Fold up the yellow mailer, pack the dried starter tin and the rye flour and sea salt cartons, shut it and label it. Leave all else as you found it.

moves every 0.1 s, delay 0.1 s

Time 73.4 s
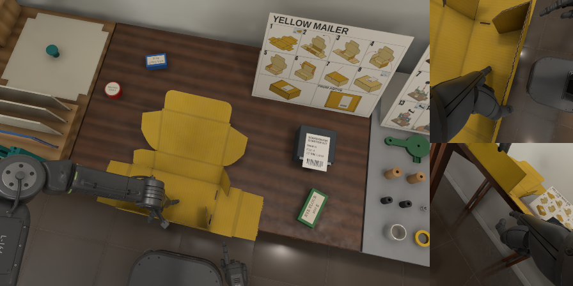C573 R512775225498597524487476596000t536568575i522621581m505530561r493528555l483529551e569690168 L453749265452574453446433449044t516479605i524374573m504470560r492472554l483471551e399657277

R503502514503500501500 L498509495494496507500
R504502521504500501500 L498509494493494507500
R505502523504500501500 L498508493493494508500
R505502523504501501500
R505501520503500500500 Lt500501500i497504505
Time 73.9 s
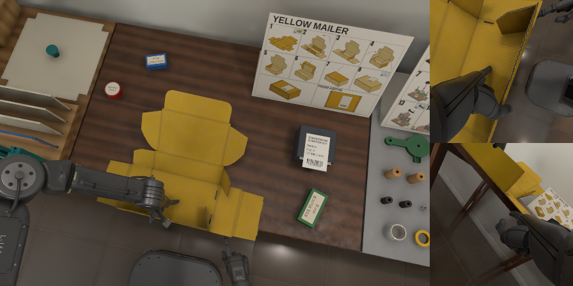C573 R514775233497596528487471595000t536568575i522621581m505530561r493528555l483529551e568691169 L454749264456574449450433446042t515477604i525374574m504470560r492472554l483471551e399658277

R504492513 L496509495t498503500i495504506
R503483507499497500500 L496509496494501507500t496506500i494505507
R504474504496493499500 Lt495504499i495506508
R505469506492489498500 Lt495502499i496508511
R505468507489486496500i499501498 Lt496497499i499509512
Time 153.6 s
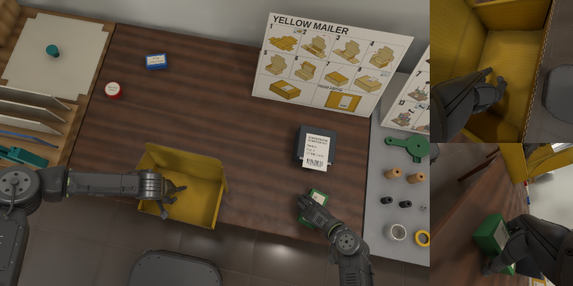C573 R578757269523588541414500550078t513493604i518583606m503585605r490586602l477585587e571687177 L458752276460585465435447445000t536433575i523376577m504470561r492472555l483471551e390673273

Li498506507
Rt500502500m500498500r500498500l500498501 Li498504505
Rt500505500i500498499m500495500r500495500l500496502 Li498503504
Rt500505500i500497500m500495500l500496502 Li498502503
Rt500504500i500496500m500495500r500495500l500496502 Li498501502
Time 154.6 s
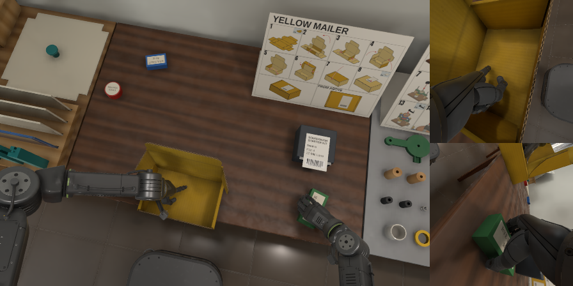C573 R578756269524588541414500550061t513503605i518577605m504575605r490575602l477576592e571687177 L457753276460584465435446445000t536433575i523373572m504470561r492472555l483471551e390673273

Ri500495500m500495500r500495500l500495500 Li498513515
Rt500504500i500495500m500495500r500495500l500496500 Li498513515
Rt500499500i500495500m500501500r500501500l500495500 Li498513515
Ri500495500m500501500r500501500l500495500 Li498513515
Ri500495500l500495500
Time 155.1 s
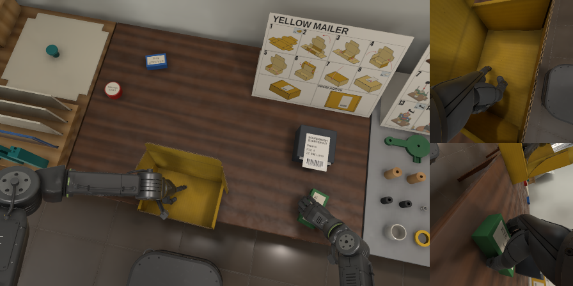C573 R578756269523588541414500550055t513505605i517572605m504572605r490572602l477568592e571687177 L458752276460585465435447445000t536433575i523375574m504470561r492472555l483471551e391673273

Rt500503500i500499500m500499500l500501500
Rt500511500i500495500m500497500r500499500 Li498513515
Rt501519499i500491500m500495500r500498500
Rt501521498i500489499m500494499r500497500
Ri500487499m500493499 Li498513515
Rm500492499l500499500
Rt501519498r500497500
Rm500493499
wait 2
R500490500 L497505495498496503500i497513515
R500479500 L499503493501492501500
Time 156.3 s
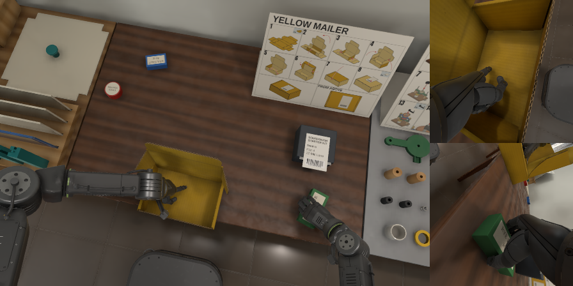C573 R578756269523588541414500550051t513507605i517570605m503571605r489571602l477567592e571687177 L458752276460585465435447445000t536433575i523375575m504470561r492472555l483471551e390673273

R499464500 L502501491503487499500i497513515
R497454499t499520497 L504499491505484497500i498512513
R492449498500499500500 L507497494506484496500i498507507
R486450497e512463491 L510497499506486496500i500497496
R473460495500497500500e510466493 L512497508504490497500i502494494
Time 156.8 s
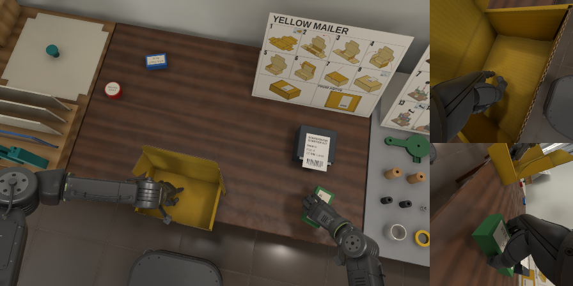C573 R578742269524588541414500550051t513507605i517570605m503571605r489571602l477567592e575677173 L460752274472589465443455431000t536433575i521386589m504470561r492472555l483471551e388674273

R461471494500496501500e507472495 L512498516
R450483493500495501500 L509499520i502494493
R445491492500494501500 L507499521i500497496
R442496492500494500500 L504500521
R442498492500494500500 L502500522i500499498
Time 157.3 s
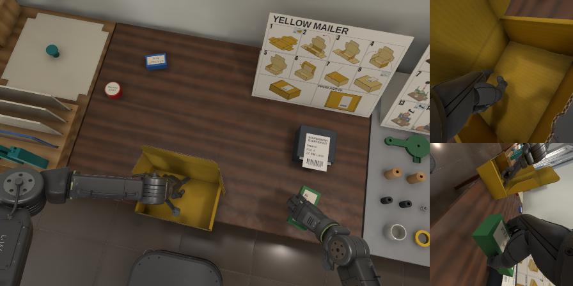C573 R561730267522588542411500546051t513507605i517570605m503571605r489571602l477567592e578664171 L465752280477591466449459425000t536433575i523379582m504470561r492472555l483471551e392675273

R442498492500494500500 L500500525i500499498e508496502
R443497492501494501500 L500499528i499500499
R443497492500494501500 L500499529
R445497492500494501500 L499500526i499500500
R452497494500495500500 L499500516i499500500
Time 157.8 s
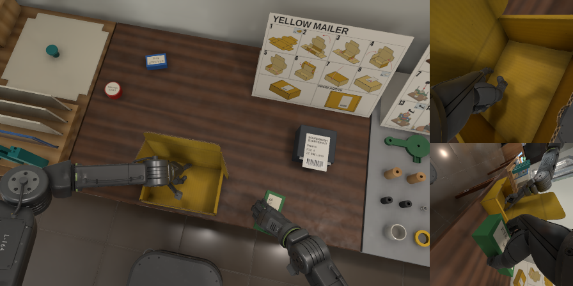C573 R536729264518588543407500538051t513507605i517570605m503571605r489571602l477567592e577669172 L466752292477591466449459425000t536433575i522380581m504470561r492472555l483471551e396674274

R463498495 Li500501502
R478498497501498500500 L499499501i500502503
R489499497 Li500503504
R496499498500499501500 Li500499500
Li500498498
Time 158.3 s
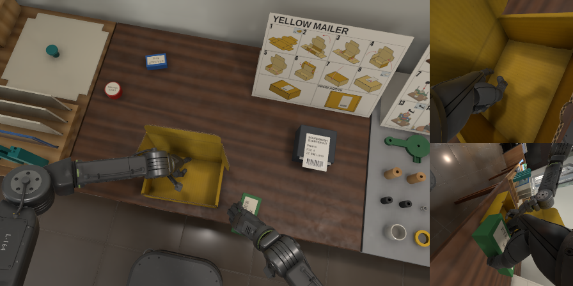C573 R522729262516588545406500533051t513507605i517570605m503571605r489571602l477567592e575677174 L467752296477591466449459425000t536433575i522382584m504470561r492472555l483471551e397674274

hold
Li500499498
Li501498497
Li501498496
L498500499i501498498
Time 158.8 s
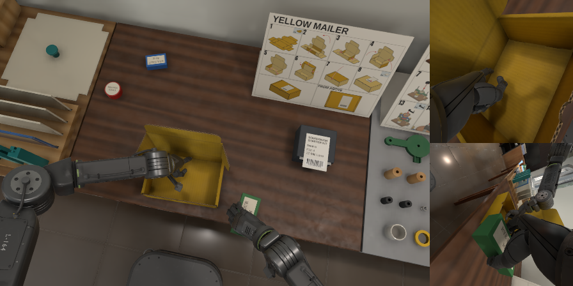C573 R522729262515588544405499533051t513507605i517570605m503571605r489571602l477567592e575677174 L467752296477591466449459425000t536433575i523380581m504470561r492472555l483471551e397674274

L497499499i500499500
Li499500501
L498499499i499501502
hold
hold
hold
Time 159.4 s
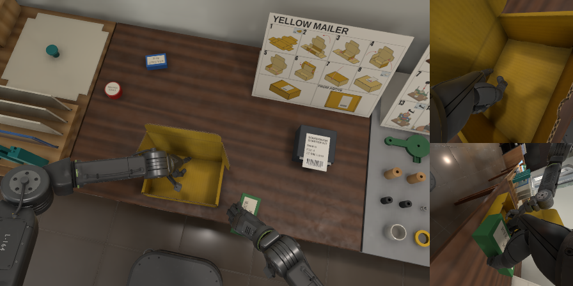C573 R522729262515588544405499533051t513507605i517570605m503571605r489571602l477567592e575677174 L466752296477591466449459425000t536433575i522379581m504470561r492472555l483471551e396674274

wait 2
Rt498520497
B501500500
hold
B502500500
hold
Li500499498 B502500500
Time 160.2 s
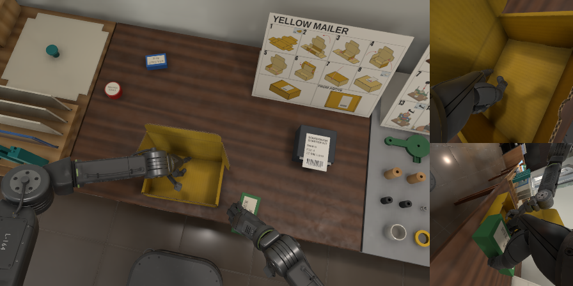C573 R522729263515588544405499533051t512507604i517570605m503571605r489571602l477567592e575677175 L466752297477591466449459425000t536433575i522379582m504470561r492472555l483471551e396674274

R499499499t501520498 Li501496495 B502500500
B503500500
Li501495493 B503500500
Li500495493 B504500500
Li499496492 B504500500
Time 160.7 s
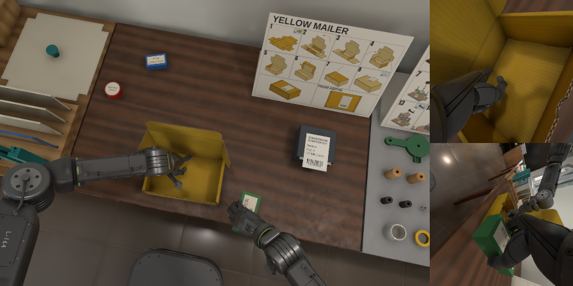C573 R522729264515588544405499533051t512507605i517570605m503571605r489571602l477567592e575677176 L466752298477591466449459425000t536433575i523377578m504470561r492472555l483471551e396674275

Li499496493 B504500500
Li498500499 B504499500
Li498508510 B505499500
Li499510514 B505500500
B505500500
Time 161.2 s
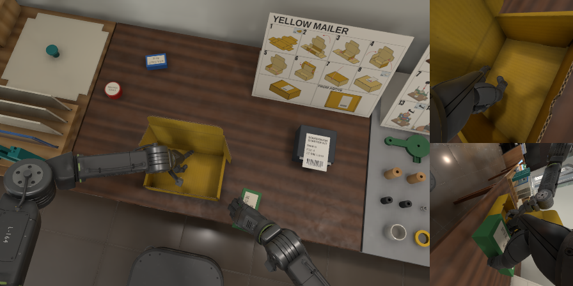C573 R523729266515588544405499533051t512507605i517570605m503571605r489571602l477567592e576677178 L467752300477591466449459425000t536433575i522375574m504470561r492472555l483471551e397674277

Li501501503 B505500500
Li501499498 B505500500
Rt502520498 Li501498497 B505500500
B505500500
Li500498498 B506500500
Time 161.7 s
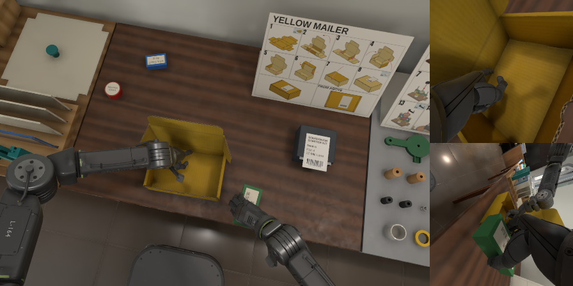C573 R523729269515588544405499533051t512507605i517570605m503571605r489571602l477567592e577677181 L468752303477591466449459425000t536433575i522381583m504470561r492472555l483471551e398674280

Li500497497 B506499500
B506499500
Li500498497 B505500500
Li499499499 B505500500
Li499500501 B505500500
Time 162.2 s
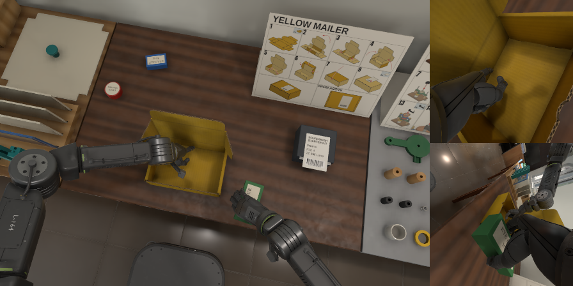C573 R524729272515588544405499533051t514507605i517570605m503570605r489571602l477567592e577677184 L469752306477591466449459425000t536433575i523378580m504470561r492472555l483471551e399674283

Rt499520497 Li499502503 B506500500
Li499504504 B506500500
Li499500500 B505500500
Li501495493 B505500500
Li501495493 B505500500
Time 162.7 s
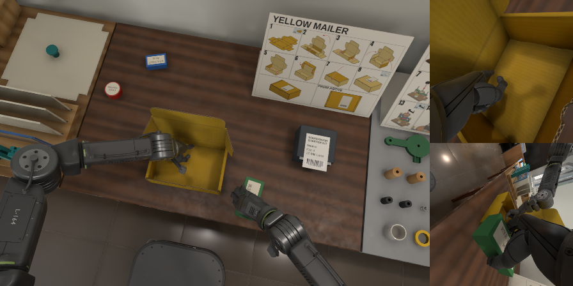C573 R525729274515588544405499533051t513507604i517570605m503570605r489571602l477567592e578677187 L469752309477591466449459425000t536433575i522382585m504470561r492472555l483471551e399674286

Li502495493 B505499500
Li501495493 B504499500
B504500500
Li500495493 B504500500
B504500500
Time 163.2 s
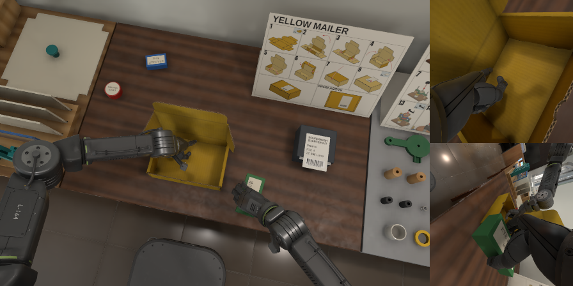C573 R526729277515588544405499533051t513507604i517570605m503570605r489571602l477567592e579677189 L470752311477591466449459425000t536433575i523376577m504470561r492472555l483471551e400674288

Li499502503 B503500500
Li499504506 B503500500
Li499505507 B503500500
hold
B502500500
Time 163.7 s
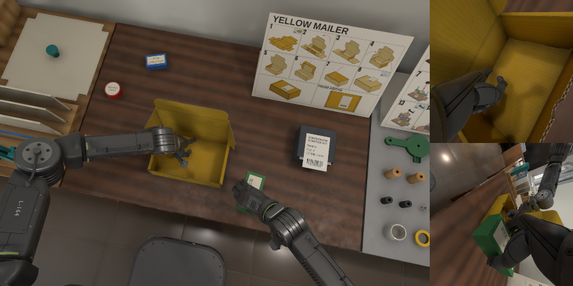C573 R526729278515588544405499533051t513507604i517570605m503570605r489571602l477567592e579677191 L470752312477591466449459425000t536433575i523378579m504470561r492472555l483471551e400674290

hold
hold
B501500500
hold
hold
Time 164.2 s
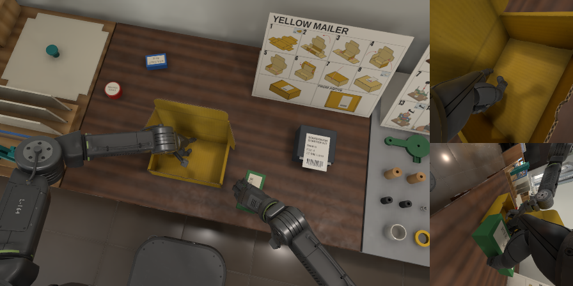C573 R526729279515588544405499533051t513507604i517570605m503570605r489571602l477567592e579677191 L470752313477591466449459425000t536433575i522379581m504470561r492472555l483471551e400674290

B501500500
B502500500
hold
hold
Li500500499
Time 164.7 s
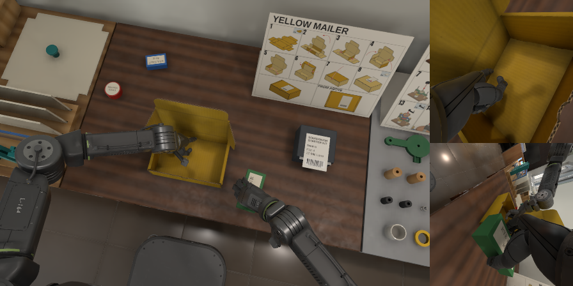C573 R526729280515588544405499533051t513507604i517570605m503570605r489571602l477567592e579677192 L470752314477591466449459425000t536433575i522379582m504470561r492472555l483471551e401674291

Li500499498 B501500500
Li500500499 B502500500
B502500500
Li500500501 B502499500
Li500500501 B503499500
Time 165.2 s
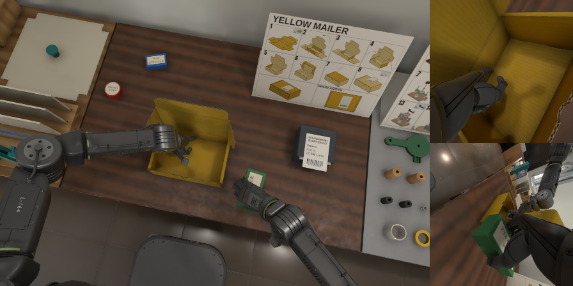C573 R526729280515588544405499533051t513507604i517570605m503571605r489571602l477567592e580677193 L471752314477591466449459425000t536433575i522380581m504470561r492472555l483471551e401674292

B503500500
B503500500
B504500500
Li500499498 B504500500
Li500497496 B504500500
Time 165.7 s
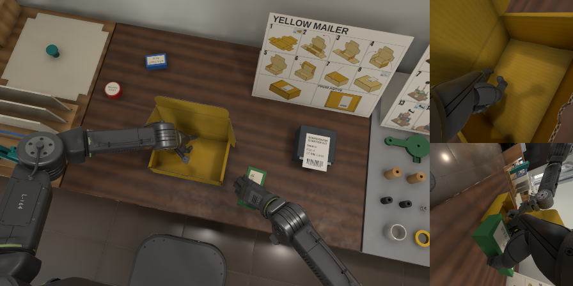C573 R527729282515588544405499533051t513507604i517570605m503570605r489571602l477567592e580677194 L471752316477591466449459425000t536433575i523380582m504470561r492472555l483471551e401674293

Li500496493 B504500500
Li499497495 B505500500
Li499499498 B505500500
Li499502503 B505500500
Li499504506 B505500500
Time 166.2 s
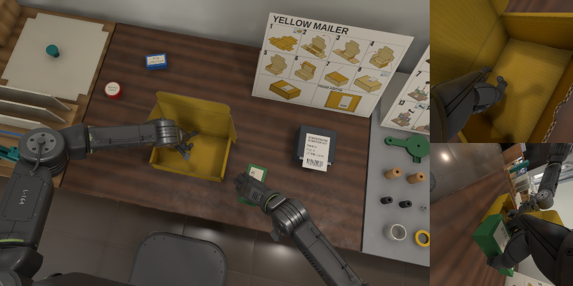C573 R527729284515588544405499533051t513507604i517570605m503570605r489571602l477567592e581677196 L472752318477591466449459425000t536433575i522377577m504470561r492472555l483471551e402674296

Li500505507 B505499500
Li500505507 B505499500
Li501500501 B506500500
Li500497497 B506500500
Li500495493 B505500500
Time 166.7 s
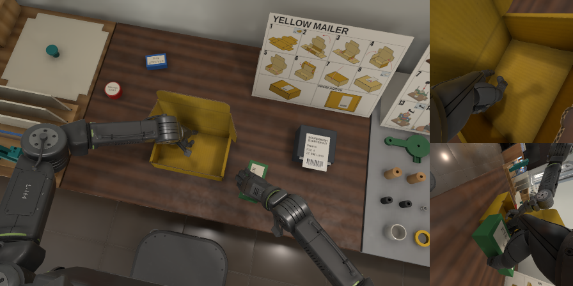C573 R528729287515588544405499533051t513507604i517570605m503570605r489571602l477567592e581677199 L473752321477591466449459425000t536433575i522383586m504470561r492472555l483471551e403674298

Li500495493 B505500500
Li500495493 B506500500
Li500495493 B506500500
Li500495493 B505500500
Li500495493 B505499500
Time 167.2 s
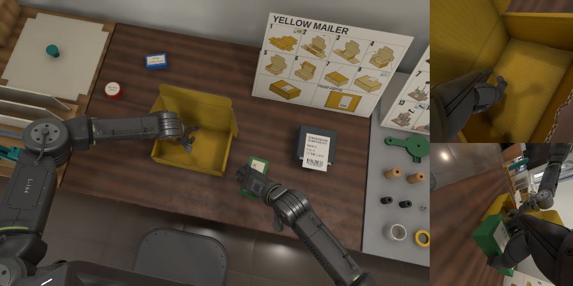C573 R529729290515588544405499533051t513507604i517570605m503570605r489571602l477567592e582677202 L473752324477591466449459425000t536433575i523378580m504470561r492472555l483471551e403674301

Li500495492 B505499500
Li501500500 B505500500
Li500504505 B505500500
Li500505507 B505500500
B505500500
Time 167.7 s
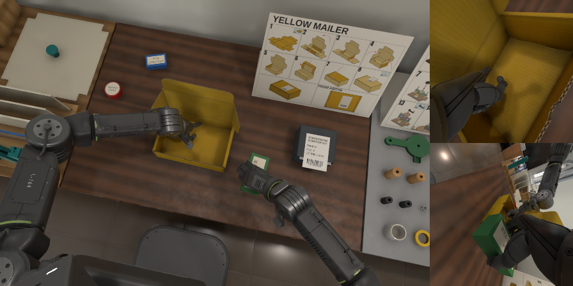C573 R530729292515588544405499533051t513507604i517570605m503570605r489571602l477567592e583677205 L474752326477591466449459425000t536433575i523376577m504470561r492472555l483471551e404674304

Li500500499 B505500500
B504500500
B504500500
Li500495493 B503500500
B503499500
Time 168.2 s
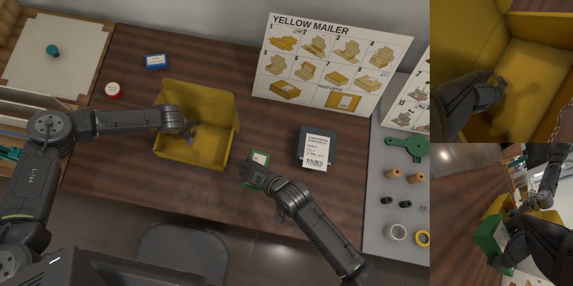C573 R530729295515588544405499533051t513507604i517570605m503570605r489571602l477567592e583677207 L474752329477591466449459425000t536433575i522381583m504470561r492472555l483471551e404674306

B503499500
Rt498520498m501494499 Li500495493 B503500500
Li501495493 B502500500
Li501495493 B502500500
Li501497495
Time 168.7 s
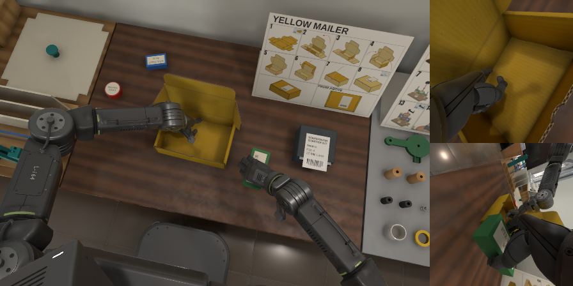C573 R531729296515588544405499533051t512507604i517570605m504571605r489571602l477567592e584677208 L475752330477591466449459425000t536433575i523376577m504470561r492472555l483471551e405674307

Rt501521498m500494499 B501500500
Li500502502
Li499503505
Li499504505 B501500500
B504500500
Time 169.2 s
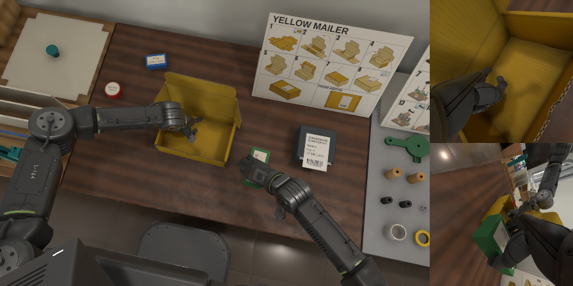C573 R531729297515588544405499533051t512507605i517570605m504571605r489571602l477567592e584677209 L475752331477591466449459425000t536433575i523376577m504470561r492472555l483471551e405674308

Li500503503 B506500500
B506500500
hold
Rt502521497
Li499499499 B501500500
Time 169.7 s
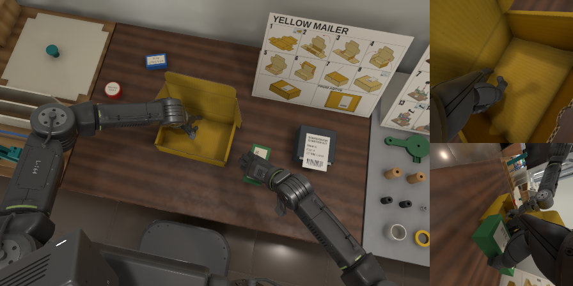C573 R531729299515589544405499533051t512507605i517570605m504571605r489571602l477567592e584677211 L476752333477591466449459425000t536433575i523380582m504470561r492472555l483471551e406674310

hold
Li500499500
B501500500
B502500500
B503500500
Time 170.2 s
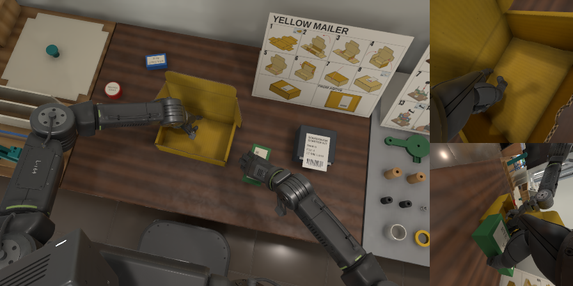C573 R531729299515588544405499533050t513507605i517570605m504571605r489571602l477567592e585677211 L475752333477591466449459425000t536433575i522379581m504470561r492472555l483471551e406674310

Li500498497 B503500500
Li500497495 B503500500
Li500495493 B503500500
Li500497494 B504499500
Li499500498 B504499500
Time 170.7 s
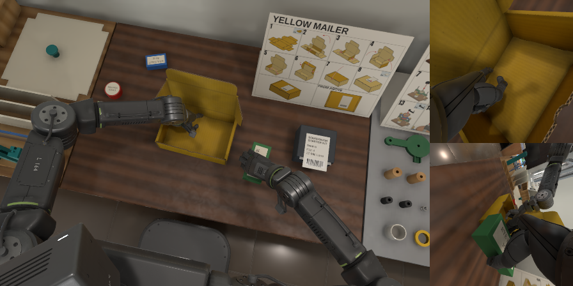C573 R532729301515588544405499533050t513507605i517570605m504571605r489571602l477567592e585677213 L476752335477591466449459425000t536433575i523377578m504470561r492472555l483471551e406674312

Li499503503 B504500500
Li499506508 B504500500
B505500500
Li500505507 B505500501
Li500499500 B505500500
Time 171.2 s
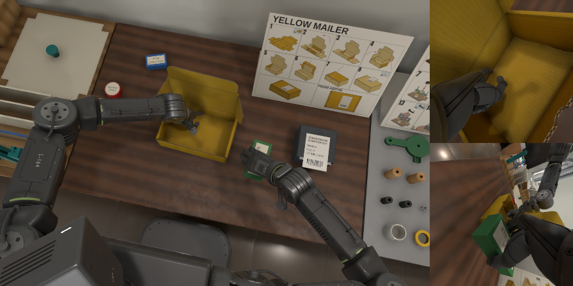C573 R532729303515588544405499533050t513507605i517570605m504571605r489571602l477567592e586677215 L476752337477591466449459425000t536433575i522381582m504470561r492472555l483471551e407674314

Li501498498 B505500500
Li501496495 B505500500
Li501495493 B505500500
Li500494492 B506499500
Li500495493 B506499500
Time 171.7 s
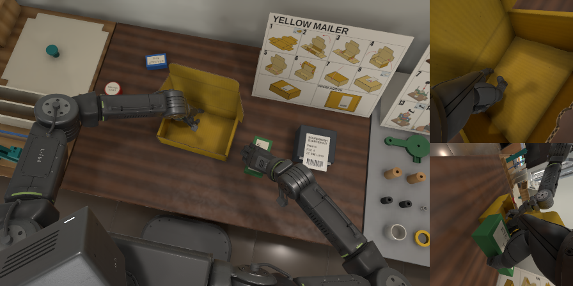C573 R533729305515588544405499533050t513507605i517570605m504571605r489571602l477567592e586677218 L477752339477591466449459425000t536433575i523380581m504470561r492472555l483471551e407674317

Li499499498 B506500500
Li498503504 B505500500
Li498507509 B505500500
Li498506509 B506500500
Li500503504 B506500500
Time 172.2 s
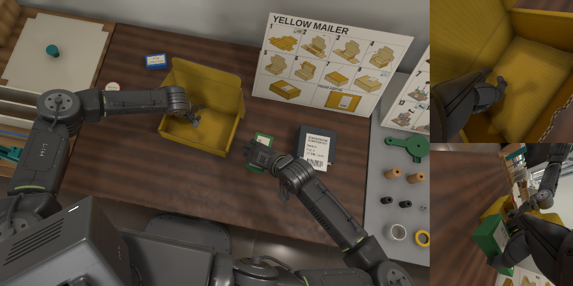C573 R533729308515588544405499532050t513507605i517570605m504571605r489571602l477567592e587677221 L478752342477591466449459425000t536433575i522379580m504470561r492472555l483471551e408674320

Li501499499 B505500500
Li501498497 B505500500
Li502496494 B505499500
Li502495493 B505499500
Li502494492 B505500500
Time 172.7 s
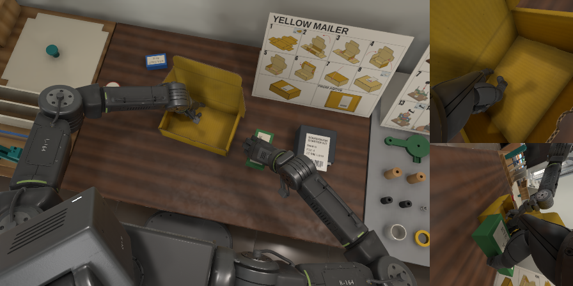C573 R534729311515588544405499533050t513507605i517570605m504571605r489571602l477567592e588677223 L478752345477591466449459425000t536433575i522381583m504470561r492472555l483471551e409674322

Rt500520498m499494499r501497499 B505500500
Li499499500 B504500500
Li498503505 B504500500
Li497506509 B504500500
Li497507509 B503500500
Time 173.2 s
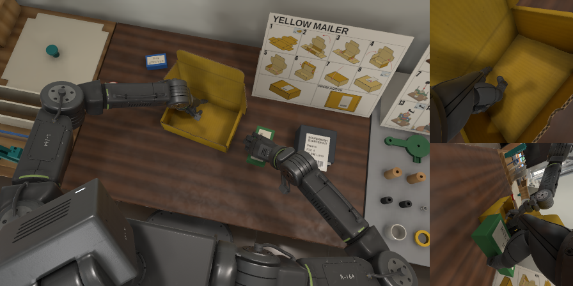C573 R535729314515588544405499533051t513507605i517570605m503570605r490571602l477567592e588677226 L479752348477591466449459425000t536433575i523376577m504470561r492472555l483471551e409674325

Li499503503 B503500500
Li501498497 B503500500
B503500500
Li502495494
Li501496495 B502500500
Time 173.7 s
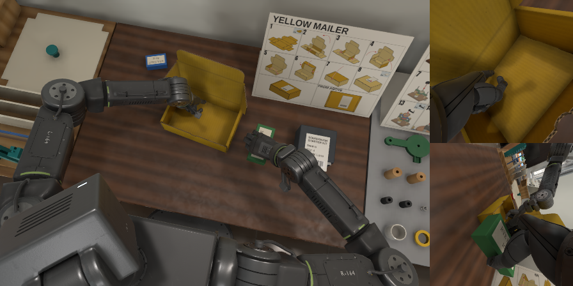C573 R535729315515588544405499533051t513507605i517570605m503570605r490571602l477567592e589677227 L479752349477591466449459424000t536433575i522382585m504470561r492472555l483471551e410674326

Li501495493
Li500495493
Li500495493
Li500495493 B501500500
Li500495493 B505499500
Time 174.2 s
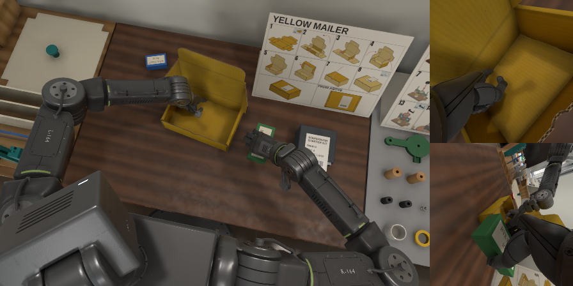C573 R535729316515588544405499533051t513507605i517570605m503570605r490571602l477567592e589677228 L480752350477591466449459425000t536433575i523378579m504470561r492472555l483471551e410674327

Li501496492 B511499500
Li501496493 B514499500
Rt499521497m501494499r500497500 Li501498497 B509500500
Li500500499
Li499503505
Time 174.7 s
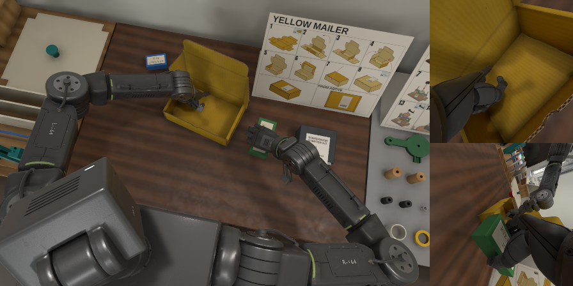C573 R537729321515589544405499533051t513507605i517570605m503570605r490571602l477567592e590677232 L481752355477591466449459425000t536433575i524373572m504470561r492472555l483471551e411674331

R498497495501500499500 Li499506509
Li499506508
hold
hold
hold
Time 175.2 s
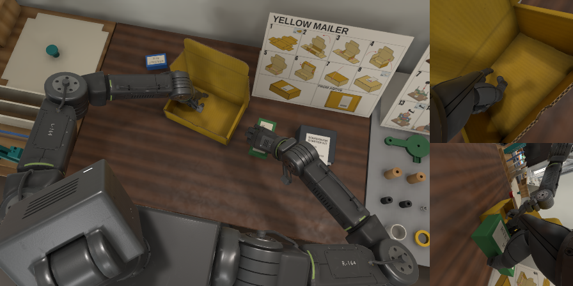C573 R537729320515588545405500533051t513507605i517570605m504570605r490571602l477567592e590677232 L481752354477591466449459424000t536433575i523380581m504470561r492472555l483471551e411674331

hold
L492490493499502501500
L486482488497504503500
L478473482494505505500
L473469480493506506500
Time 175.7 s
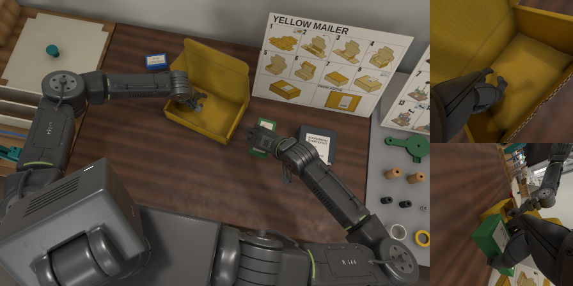C573 R537729320515588545405500533051t513507605i517570605m504570605r490571602l477567592e590677232 L479749352475591465448457426000t536433575i523380581m504470561r492472555l483471551e409672331

L467471481492508506500
L463477486491509507500e478478501
L461485490491509508500e482476501
L461490493491508508500e484479500
Rt501521497r500497500 L465493493492507507500e486483499
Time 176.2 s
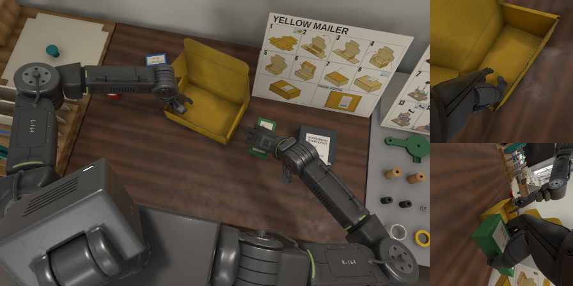C573 R536729320515588545405500532051t513507605i517570605m504570605r490571602l477567592e590677232 L465738345463584460445445438000t536433575i522380581m504470561r492472555l483471551e398663332

L469495491493506505500e488483499
L478497489
L486498486498502502500
L493499481
L497499477
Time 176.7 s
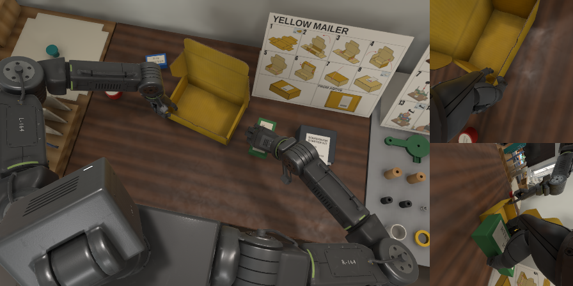C573 R536729320515588545405500533051t513507605i517570605m504570605r490571602l477567592e590677232 L453736341454577456444437447000t536433575i522380581m504470561r492472555l483471551e392657331

L499499474
L500499473
L501500473
L501500474
L501500482i501500500
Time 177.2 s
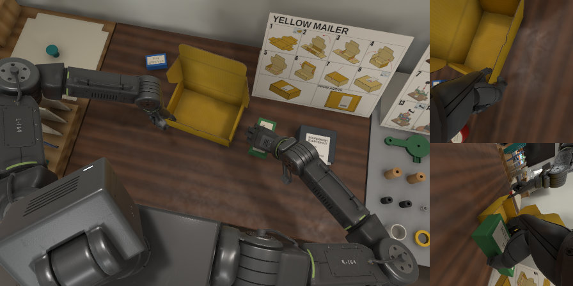C573 R537729320515588545405500533051t513507605i517570605m504570605r490571602l477567592e590677232 L452736330453577456444436447000t536433575i522380581m504470561r492472555l483471551e390657331

Li501500501
hold
hold
Li500501501
L499498499i499499499e501495501
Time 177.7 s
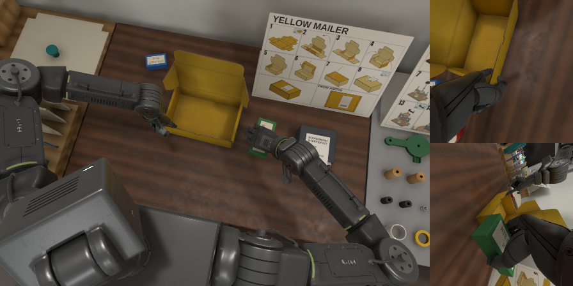C573 R537729320515588545405500533051t513507605i517570605m504570605r490571602l477567592e590677232 L453736326453577456444436447000t536433575i523379581m504470561r492472555l483471551e390658331

L499490500i499495493e502486502
L497480503e501476502
L491474509503503498500i500498498
R497499500 L482474515507506496500i500502502
R488499501 L473484519511509494500i500503504
